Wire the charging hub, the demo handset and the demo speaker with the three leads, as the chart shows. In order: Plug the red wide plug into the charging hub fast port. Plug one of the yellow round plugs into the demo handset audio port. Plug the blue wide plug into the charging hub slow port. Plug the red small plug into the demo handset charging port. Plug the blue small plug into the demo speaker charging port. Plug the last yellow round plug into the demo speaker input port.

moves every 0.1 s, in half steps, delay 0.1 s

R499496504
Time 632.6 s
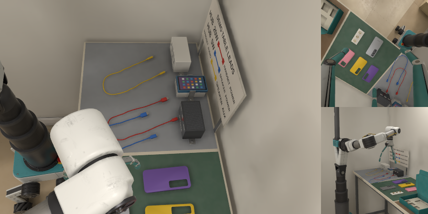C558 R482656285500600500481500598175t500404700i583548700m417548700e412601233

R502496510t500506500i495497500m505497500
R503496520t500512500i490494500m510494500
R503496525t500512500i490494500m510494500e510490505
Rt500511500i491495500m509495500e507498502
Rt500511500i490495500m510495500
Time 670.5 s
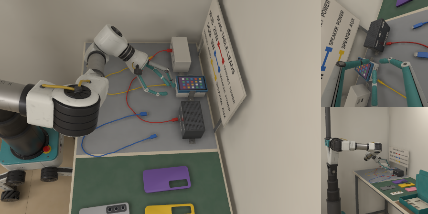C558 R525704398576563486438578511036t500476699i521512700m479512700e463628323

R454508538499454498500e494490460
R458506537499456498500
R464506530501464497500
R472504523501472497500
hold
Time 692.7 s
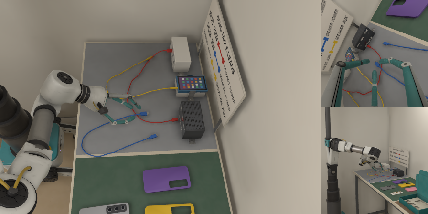C558 R494706369574566514435575488036t500476700i521512699m479512699e437633273

hold
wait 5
R509506512t500502500i499499500m502499500e508498510
R519516523500502500500t500504500i496498500m504498500e522500524
R535532536500504500500t500501500i500500501m501500500
R544546544t500507498i491495498m509495498
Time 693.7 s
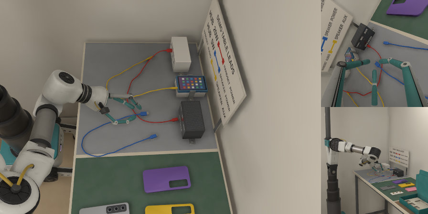C558 R496707371574566514435575488031t500478700i519511699m481511699e438633274

R542552540500504500500t500501500i499499500m501499500
R534554528t500506499i493496498m506496498
R523546515t500498501i503501501m497502501
R513538506i502501501
R505530502
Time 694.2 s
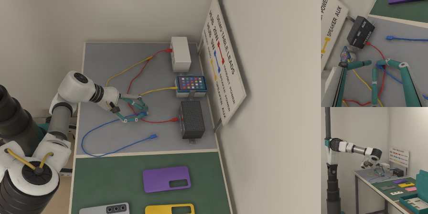C558 R503718376574566512435575490025t500481699i516509699m484509699e444638283

R501524502
hold
hold
Ri500503500
R499504503i500504501
Ri500505501
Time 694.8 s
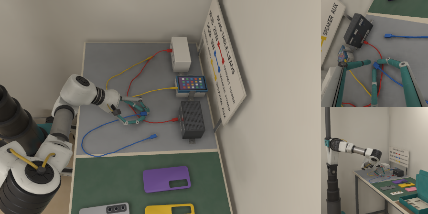C558 R504721376574566512435575489025t500480699i517507698m483509699e445639284

Ri500506502m499502501
Rt500502500i498504501m501500501
R499508503t500508500i493500501m506497501
R501512502t500501500i497502500m502500500
Rt500505498i491499498m508497497
R499506503t500507498i489499498m510497497
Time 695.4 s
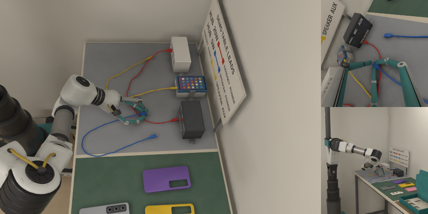C558 R504721376574566512435575489017t500484699i514503698m487505699e445640284

R496494501500500500500i490499498
R492480501
R490466502t500502500i490501498m509498498
R489454504500498500500
R496446523500492500500m510497497
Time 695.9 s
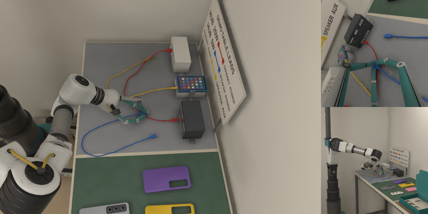C558 R503718376574566513435575489009t500493697i512502698m487504699e444639283

R507444542500484500500
R522442571500474500500e519458518
R534444594498468501500e530450530
R543444606498462501500
R546448613499460503500
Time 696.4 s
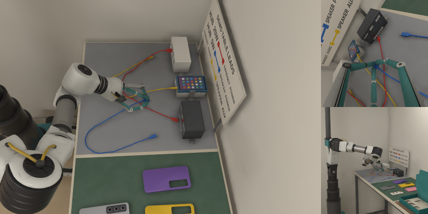C558 R507708389571566523437575479009t500493697i512502698m488504699e449631287

R548448614501460502500
R550450614501462502500
R553458610500466500500
R559470604500472500500
R562484594
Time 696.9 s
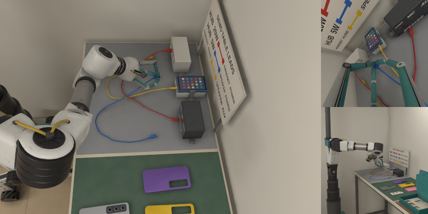C558 R515701409564567538443574465008t500493697i512502698m488504699e454624296

R566494587500490500500
R566504580
R565508574
R558508566
R548506555
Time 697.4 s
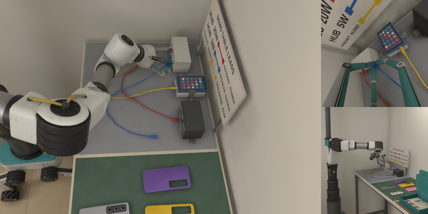C558 R528701425561567542445574462008t500493697i512502698m488504699e460622311

R531502538
R516500522
hold
hold
hold
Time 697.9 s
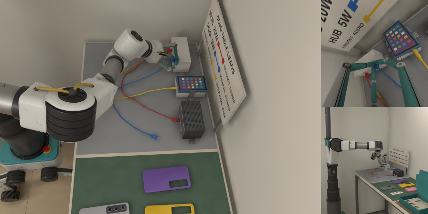C558 R534702431561567542445574462008t500493697i512502698m488504699e462623319

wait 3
R499500503503502501500
R499504503505506502500
R501508504505508502500
R501510504505508502500
R501512504
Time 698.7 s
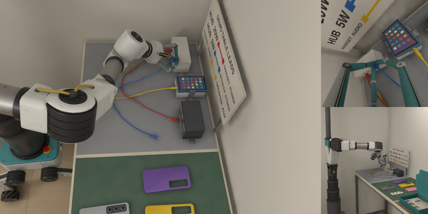C558 R534702431561567542443574465008t500493697i512502698m488504699e462625319

R499512503503504501500
R499510503
hold
hold
Rm510499497
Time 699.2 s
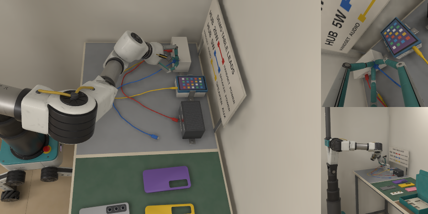C558 R535704432562566542442575467008t500493698i512501698m488503699e462627319

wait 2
R494508500497500499500i495501499m505500499
R490510497499500496500i499500500m500500501
R488514496498500494500t500499500i501501500m499501500
R485516495498500494500t500499500i501502500m499502500
R488514496498500494500t500499499i502503500m498502499
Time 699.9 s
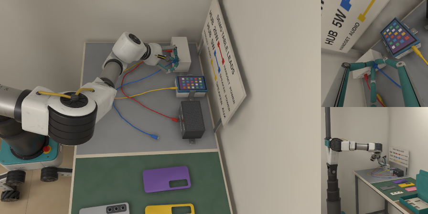C558 R534705431564565541444576467013t500489698i513500698m486503699e462628319

R490512497498500494500t500500499i502502500m498502500
R493510498502500493500t500501499i503502500m497502500
R494510500505500490500t500503499i502501500m499501500
R494512500510500481500
R494514500514500476500t500505498
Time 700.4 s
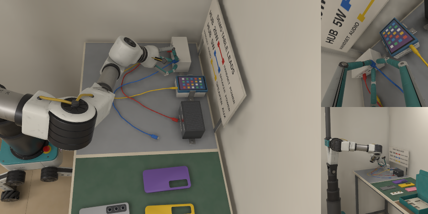C558 R533706431568560542449580468021t500484699i517503698m484505699e461634317

R493514498516500475500t500506498
R495512498513500478500t500507498
hold
R496506499505500492500t500508498
Rt500509498
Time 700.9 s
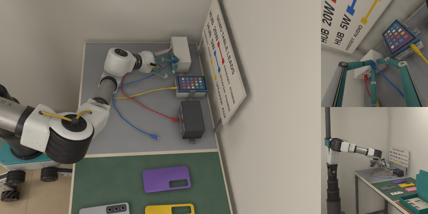C558 R533706431575548546460588475020t500484698i517503698m484505699e458645314

hold
Rt500509498
hold
hold
Rt500498501i495503501m505501501
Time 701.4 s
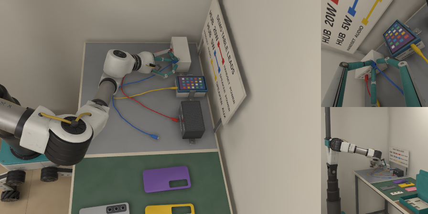C558 R533706431575546547461589476019t500486698i517503698m484505699e457645313

Rt500497501
R498506501t500497501i495502501
R498502501498500501500i496499500m505498500
Ri496498500m505498500
Ri496498500m505497500
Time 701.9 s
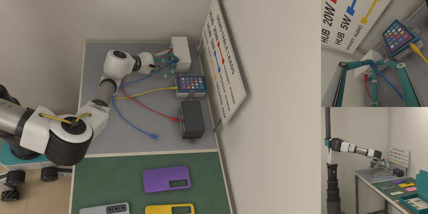C558 R533707430575547547460588476014t500481700i509505699m491505700e457646313

Ri496498500m505497500
Ri496498500m505497500
Ri496498500
Rt500505498i495497498m506497497
R499500503t500509497i491495496m510495495
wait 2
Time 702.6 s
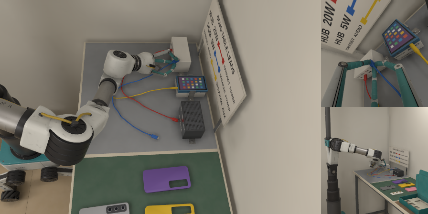C558 R533707431575547547460588475006t500482699i505502699m496502699e457645314

Rm509495496
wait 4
R496496501
R496488499e502486495
R490484502501504497500
R483484506505510492500
R471490515509518484500t500507498i491496496m510495496
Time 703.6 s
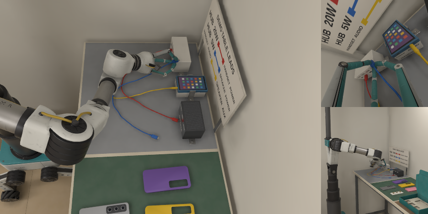C558 R532706430576546546461589477005t500483699i505502699m496502699e458645314

R463496520512526474500t500508498i490495495m511494495
R458502524512532470500t500509498i488494495m512493495
R455504527514536467500t500510497i487493494m514492494
R458504530511540472500t500511497i486493494m515492493
R464506530508546480500t500512496i484492493m516491492
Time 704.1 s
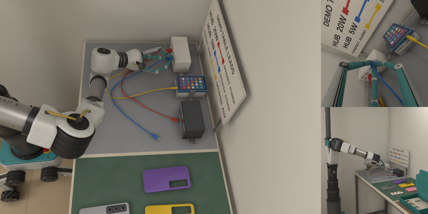C558 R527705433589530534472595489004t500484699i505502699m497502699e456656321

R472518529503546490500t500513496i483491493m518490492
R481536524501540496500t500514496i482490492m519489491
R488550519499530498500t500515495i480489491m520488490
R495556510t500516494i479489489m521488489e479534554
R498546505500510500500t500517494i478488489m523487488e486520533
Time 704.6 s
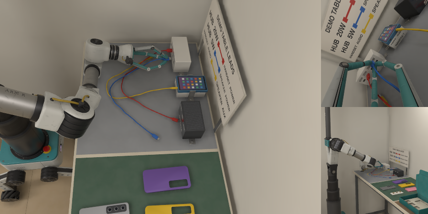C558 R524711436597524510476597498003t500485698i505502699m497502699e450670343

R501530502i477487488m524486487
Rt500518493i475486487m525485486
Rt500519492i474486486m526484485
Rt500520492i473485485m527484484
R498498501t500521492i472484484m529483484
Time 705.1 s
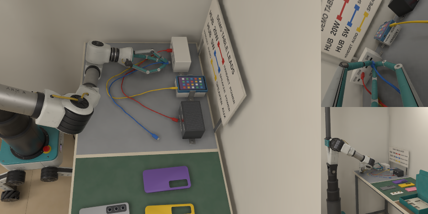C558 R524715436597524508476597498002t500486698i504502699m497502699e450671345

Rt500522492i471483484m530482483
Rt500523491i469483483m531482482
Rt500524491i468482482m532481481
Rt500524490i468482481
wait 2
R499498503501504497500
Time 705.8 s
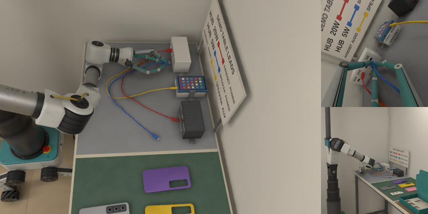C558 R524715436597524508476597498002t500486697i504502699m497502699e450671345

R501498504503506497500
R504498505503510497500
R508498505503510497500
R511498507
R512498504
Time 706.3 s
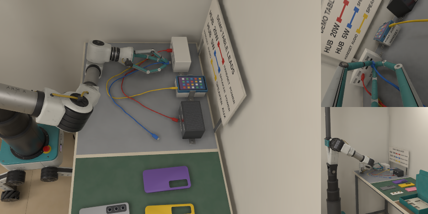C558 R525715436597523504477597501002t500486697i504502699m497502699e449672347

hold
hold
R501496502
hold
hold
hold
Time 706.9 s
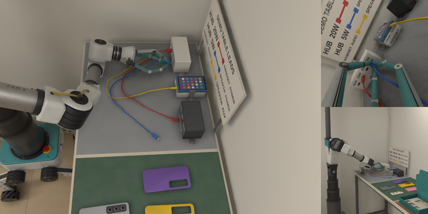C558 R527715437597522503478597501002t500486697i504502699m497502699e449672349

R501498502
R505498502
R510498503
R511500502
R511498502
R513498502t500524491
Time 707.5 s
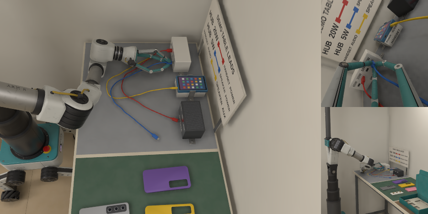C558 R528715437597522503478597501002t500486697i504502699m497502699e449672349

R518496502
R522496501
R523496500
R525496499
R523496500
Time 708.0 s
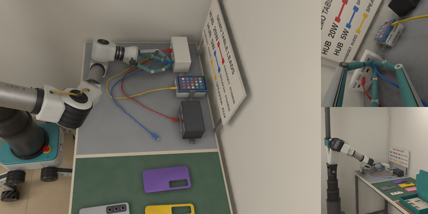C558 R530715437597522503478597501002t500487697i504503699m498503699e449672350

hold
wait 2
R508498499
R502498499
R496498499
R489500500
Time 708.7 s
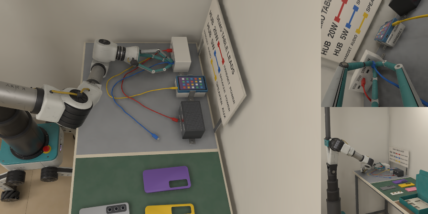C558 R530715437597522503478597501002t500487697i504503699m498503699e449672350

hold
hold
Rm532480480
hold
hold
Rt500521492i472484484m528483483
